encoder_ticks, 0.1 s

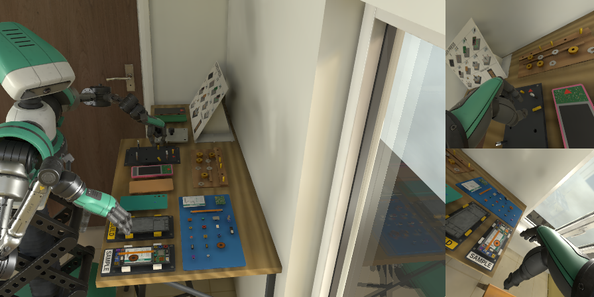R joints -4 46 61 135 72 -109 5, 322 -435 1029, 0 0 -100, 100 0 0, 96, tips 15 -12 123, 21 106 124, 4 106 125, -13 107 122, -28 104 102. L joints 66 58 -56 132 43 -103 84, 458 202 939, 0 0 -100, -91 -42 0, 7, tips 15 -31 125, 16 -63 126, 7 -43 74, -10 -40 66, -21 -39 60. Torso joints 219. Base. Camera 495 -1339 1761, 13 87 -48, 99 -14 3
2003,2577,2737,3583,2866,802,2108,96,15,-12,123,21,106,124,4,106,125,-13,107,122,-28,104,102,2801,2709,1409,3554,2534,871,2998,7,15,-31,125,16,-63,126,7,-43,74,-10,-40,66,-21,-39,60,219,0,0,2048

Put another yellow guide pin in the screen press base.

2003,2577,2737,3583,2866,802,2108,96,15,-12,123,21,106,124,4,106,125,-13,107,122,-28,104,102,2801,2709,1410,3553,2535,870,2998,8,15,-29,125,15,-66,126,7,-43,74,-10,-40,66,-21,-39,60,219,0,0,2048
